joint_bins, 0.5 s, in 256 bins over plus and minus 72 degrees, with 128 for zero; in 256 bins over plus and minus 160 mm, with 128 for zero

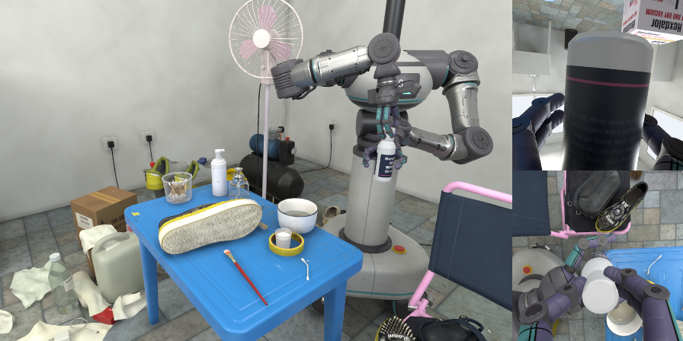R joints 84 33 110 106 81 95 -67, 358 -73 743, 20 16 -97, 73 -68 4, 15, tips 0 -13 95, 8 10 96, -8 16 97. L joints 38 6 108 104 -28 65 154, 383 -88 682, 91 -37 -21, 37 93 0, 50, tips 0 31 96, 8 -30 97, -8 -30 97. Torso joints 76. Camera 1055 -283 904, -93 -11 -35, -12 99 0

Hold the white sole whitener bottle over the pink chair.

128 128 128 128 128 128 128 1 128 128 128 128 128 128 128 128 128 128 128 128 127 128 127 128 128 128 124 128 128 132 128 128 132 128 128
